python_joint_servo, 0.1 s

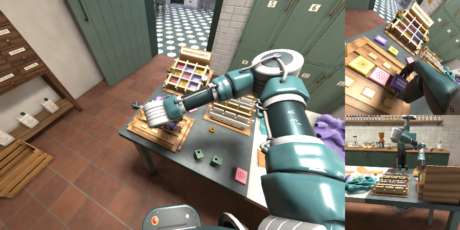R joints 97 24 -113 119 56 -95 131, 475 -37 66, 2 -2 -100, 84 -55 3, 37, tips 15 20 124, 23 72 125, 6 72 125, -10 40 63, -20 36 58. Torso joints 643. Base. Camera 130 -10 558, 62 -6 -78, -10 -99 0
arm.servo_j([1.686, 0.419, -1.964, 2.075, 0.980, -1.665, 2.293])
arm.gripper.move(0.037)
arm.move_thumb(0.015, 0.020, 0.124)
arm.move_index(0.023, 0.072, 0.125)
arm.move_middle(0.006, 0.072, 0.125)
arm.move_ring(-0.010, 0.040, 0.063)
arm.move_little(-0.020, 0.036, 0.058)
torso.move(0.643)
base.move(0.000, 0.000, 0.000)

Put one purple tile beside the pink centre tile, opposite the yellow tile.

arm.servo_j([1.662, 0.415, -1.977, 2.067, 0.952, -1.657, 2.305])
arm.gripper.move(0.023)
arm.move_thumb(0.016, 0.036, 0.121)
arm.move_index(0.023, 0.065, 0.123)
arm.move_middle(0.006, 0.065, 0.123)
arm.move_little(-0.019, 0.036, 0.058)
